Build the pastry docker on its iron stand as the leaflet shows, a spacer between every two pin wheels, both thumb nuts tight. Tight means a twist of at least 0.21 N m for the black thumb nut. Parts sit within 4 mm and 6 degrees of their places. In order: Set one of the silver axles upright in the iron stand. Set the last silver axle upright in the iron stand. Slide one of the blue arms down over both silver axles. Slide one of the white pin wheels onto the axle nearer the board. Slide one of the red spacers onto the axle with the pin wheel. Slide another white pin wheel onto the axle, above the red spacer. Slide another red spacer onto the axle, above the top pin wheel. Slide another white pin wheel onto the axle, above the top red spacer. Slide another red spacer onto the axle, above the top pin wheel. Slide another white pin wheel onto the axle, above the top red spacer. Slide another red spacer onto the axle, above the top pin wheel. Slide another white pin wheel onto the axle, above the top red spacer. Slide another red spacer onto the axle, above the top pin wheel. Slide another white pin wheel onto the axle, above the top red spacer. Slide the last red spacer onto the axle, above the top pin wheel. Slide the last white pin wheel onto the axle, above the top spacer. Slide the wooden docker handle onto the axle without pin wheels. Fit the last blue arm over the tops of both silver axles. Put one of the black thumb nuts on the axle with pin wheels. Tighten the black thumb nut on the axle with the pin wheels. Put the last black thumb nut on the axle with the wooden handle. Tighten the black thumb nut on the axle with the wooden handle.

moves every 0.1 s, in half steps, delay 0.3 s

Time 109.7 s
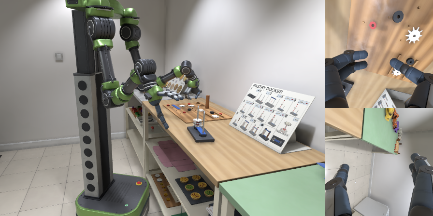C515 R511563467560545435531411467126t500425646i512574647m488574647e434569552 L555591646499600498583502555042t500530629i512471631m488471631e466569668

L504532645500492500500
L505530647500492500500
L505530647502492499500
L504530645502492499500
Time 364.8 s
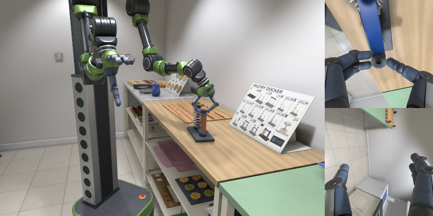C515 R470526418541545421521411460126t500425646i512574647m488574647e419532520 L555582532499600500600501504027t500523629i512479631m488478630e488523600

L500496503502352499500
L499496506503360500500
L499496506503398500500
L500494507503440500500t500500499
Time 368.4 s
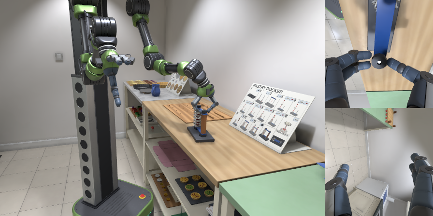C515 R470526418541545421521411460126t500425646i512574647m488574647e419532520 L556583532499600499594501534029t500524629i512478631m488478631e489521598

L501496504503360500500
L499494506503398500500
L499494506503442500500
L497496507
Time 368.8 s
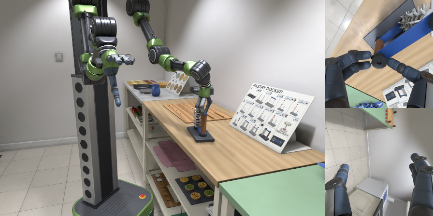C515 R470526418541545421521411460126t500425646i512574647m488574647e419532520 L556583532500600499542501591029t500524629i512478631m488477631e499509585

hold
L498498504500498500500
hold
L500498503
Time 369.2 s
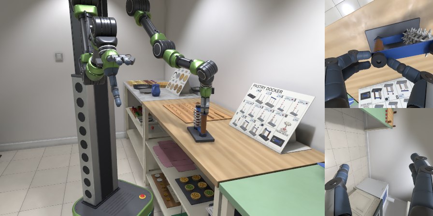C515 R470526418541545421521411460126t500425646i512574647m488574647e419532520 L556582532500600500517500598029t500524629i512478631m488477631e503504582

hold
L500498503500524500500t500495500i500505500m500505500
L500498503498568501500
L497498502498610501500t500495500i500505500m500505500
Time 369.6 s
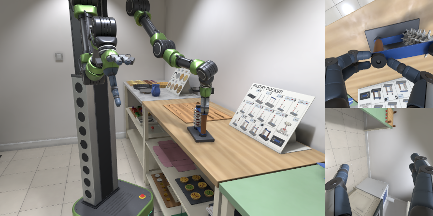C515 R470526418541545421521411460126t500425646i512574647m488574647e419532520 L556582532500600500517500599028t500523629i512478631m488478631e503504582

L496498505500636500500t500501500i500500499m500505500
L496498505500646497500t500498499i500502499m500501499
L497498507500650497500t500495497i500504498m500502498
L499498506500652497500t500491496i500507498m500503498
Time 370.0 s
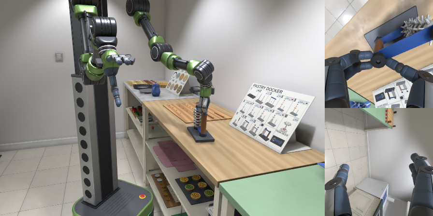C515 R470526418541545421521411460126t500425646i512574647m488574647e419532520 L556582532499600499558501581022t500521630i512480631m488482631e497512588

L501498504499652498500t500491495i500507497m500505498
L501496504498652497500i500507497
L501496504496652498500t500492496
L502496503495626496500
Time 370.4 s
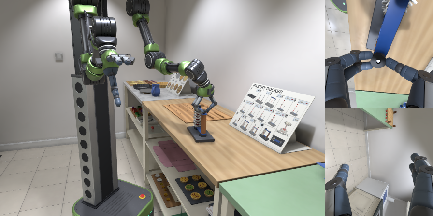C515 R470526418541545421521411460126t500425646i512574647m488574647e419532520 L555583532498600501600502503019t500519629i512481631m488483630e488522600

L504494502495582496500
hold
hold
hold
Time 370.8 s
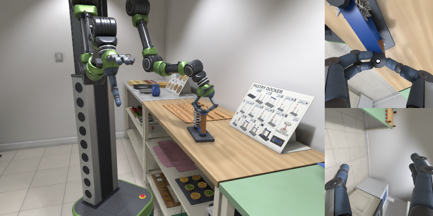C515 R470526418541545421521411460126t500425646i512574647m488574647e419532520 L555583532499600501584501445019t500519628i512481631m488483630e486527608

hold
L500498503499496498500t500494497i500506498m500504498
L500498503500484500500t500498499i500502499m500501499
L498498504500448500500t500501500i500499500m500499500
L497498502500408500500t500502500i500498500m500498500
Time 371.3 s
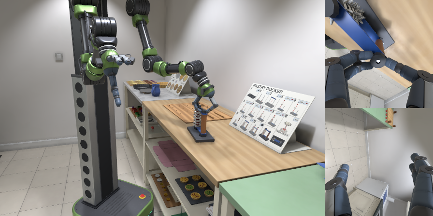C515 R470526418541545421521411460126t500425646i512574647m488574647e419532520 L556582532500600500581500441019t500519629i512481630m488483630e486527609

L497498502500376500500t500503500i500497500m500497500
L500498500499360498500i500497500m500497500
L501498502500354497500i500498500
L501498502500352497500t500501499
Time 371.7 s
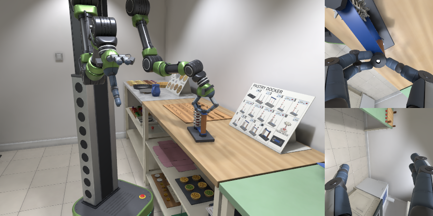C515 R470526418541545421521411460126t500425646i512574647m488574647e419532520 L556582532499600500594501467024t500521629i512479631m488482630e486525605

L501496502502352499500
L501496502502352499500
L501496502503352500500
L501496504503360500500
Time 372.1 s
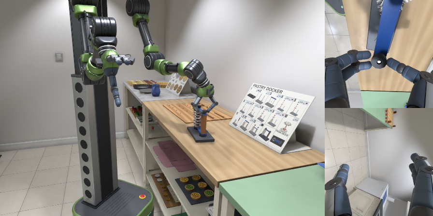C515 R470526418541545421521411460126t500425646i512574647m488574647e419532520 L556583532500600499586501552028t500523629i512477631m488479630e491518595

L499496506503398500500
L499494508503440500500
L497496507
hold
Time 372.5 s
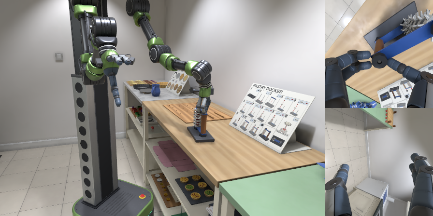C515 R470526418541545421521411460126t500425646i512574647m488574647e419532520 L556583532500600499534501594028t500524628i512477631m488479630e501506583

Lt500499501m500498500
Lt500500501
hold
hold
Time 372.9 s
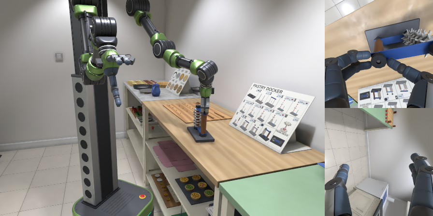C515 R470526418541545421521411460126t500425646i512574647m488574647e419532520 L556582532500600500517500599028t500524628i512477631m488479630e503504582

L500498503
L500498503
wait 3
L500500503499546498500t500495500i500505500m500505500
L500500503499592498500
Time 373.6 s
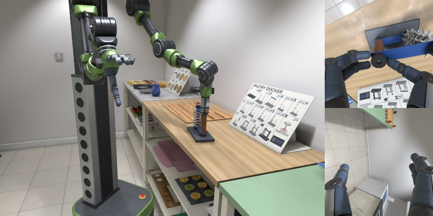C515 R470526418541545421521411460126t500425646i512574647m488574647e419532520 L556582532500600500517500599029t500524629i512477631m488477631e503503582

L498500504500630500500t500495500i500505500m500505500
L496498505500644500500t500501500i500500499m500505500
L497498507500648500500t500499499i500501499m500500499
L499498506499650498500t500495498i500503499m500502499
